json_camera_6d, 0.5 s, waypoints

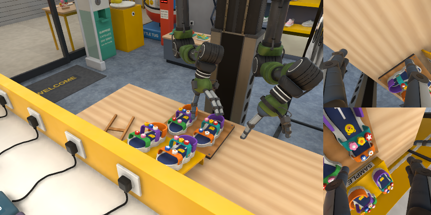R 171 26 925, 10 99 -10, 53 -14 -84, 126, tips 0 -75 146, 12 74 146, -12 74 147. L 357 91 813, 5 82 57, -100 7 -2, 126, tips 0 75 146, 12 -74 146, -12 -74 146. Base. Camera 691, -3 -82 -57
{"right": {"position": [0.171, 0.026, 0.925], "rotation": [0.840, -0.035, 0.541, 0.532, -0.136, -0.836], "gripper": 0.126, "thumb": [0.000, -0.075, 0.146], "index": [0.012, 0.074, 0.146], "middle": [-0.012, 0.074, 0.147]}, "left": {"position": [0.357, 0.091, 0.813], "rotation": [0.056, 0.568, -0.821, -0.997, 0.075, -0.016], "gripper": 0.126, "thumb": [0.000, 0.075, 0.146], "index": [0.012, -0.074, 0.146], "middle": [-0.012, -0.074, 0.146]}, "base": [0.000, 0.000, 0.000]}

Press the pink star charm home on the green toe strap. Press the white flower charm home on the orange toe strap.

{"right": {"position": [0.127, 0.022, 0.953], "rotation": [0.900, -0.134, -0.416, -0.423, -0.033, -0.905], "gripper": 0.126, "thumb": [0.000, -0.076, 0.145], "index": [0.012, 0.074, 0.146], "middle": [-0.012, 0.074, 0.146]}, "left": {"position": [0.272, 0.060, 0.898], "rotation": [-0.169, 0.569, -0.805, -0.982, -0.025, 0.188], "gripper": 0.126, "thumb": [0.000, 0.075, 0.146], "index": [0.012, -0.074, 0.146], "middle": [-0.012, -0.074, 0.147]}, "base": [0.000, 0.000, 0.000]}
